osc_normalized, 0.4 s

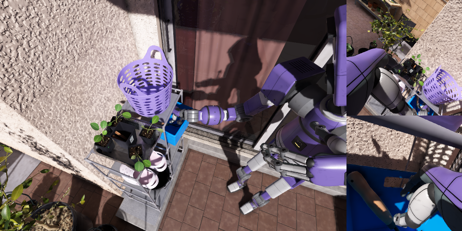R 456 -535 870, 39 -23 -89, 12 -95 30, 38, tips 15 20 124, 21 73 126, 4 73 125, -13 74 121. L 367 50 1482, -13 -87 -48, -98 4 19, 96, tips 15 12 123, 21 -106 124, 4 -106 125, -13 -107 122. Camera 654 128 1826, -20 -56 -80, -92 40 -5

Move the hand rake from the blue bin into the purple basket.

[0.002, 0.069, -0.011, 0.042, 0.033, -0.033, 0.22, 0.000, 0.000, 0.000, 0.000, 0.000, 0.000, 0.000, 0.000, 0.000, 0.000, 0.000, 0.000, 0.000, 0.000, 0.000, 0.000, 0.000, 0.000, -1.00, 0.000, 0.000, 0.000, 0.000, 0.000, 0.000, 0.000, 0.000, 0.000, 0.000, 0.000, 0.000]
